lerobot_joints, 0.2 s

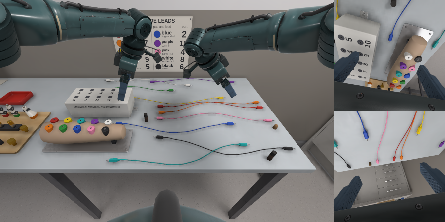R joints 112 11 -127 67 88 -93 -51, 598 -216 185, 18 -63 -76, 98 20 7, 110. L joints 112 10 -120 61 108 -94 -45, 567 152 192, -2 35 -94, -100 -4 1, 110. Torso joints 331. Base. Head 0 42. Camera 113 0 485, 74 0 -67, 0 -100 0
{"right_j1.pos": 111.6, "right_j2.pos": 10.7, "right_j3.pos": -126.7, "right_j4.pos": 66.9, "right_j5.pos": 88.4, "right_j6.pos": -92.5, "right_j7.pos": -51.4, "right_grip.pos": 100, "left_j1.pos": 111.7, "left_j2.pos": 10.0, "left_j3.pos": -120.1, "left_j4.pos": 60.8, "left_j5.pos": 107.7, "left_j6.pos": -94.4, "left_j7.pos": -44.8, "left_grip.pos": 100, "t1.pos": 330.9, "forward.pos": 0.0, "left.pos": 0.0, "turn_left.pos": 0.0, "pan.pos": 0.1, "tilt.pos": 42.1}

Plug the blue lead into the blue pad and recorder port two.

{"right_j1.pos": 111.5, "right_j2.pos": 9.0, "right_j3.pos": -129.8, "right_j4.pos": 64.5, "right_j5.pos": 92.2, "right_j6.pos": -97.1, "right_j7.pos": -49.2, "right_grip.pos": 100, "left_j1.pos": 111.7, "left_j2.pos": 10.0, "left_j3.pos": -120.1, "left_j4.pos": 60.8, "left_j5.pos": 107.7, "left_j6.pos": -94.4, "left_j7.pos": -44.9, "left_grip.pos": 100, "t1.pos": 331.3, "forward.pos": 0.0, "left.pos": 0.0, "turn_left.pos": 0.0, "pan.pos": 0.0, "tilt.pos": 42.1}
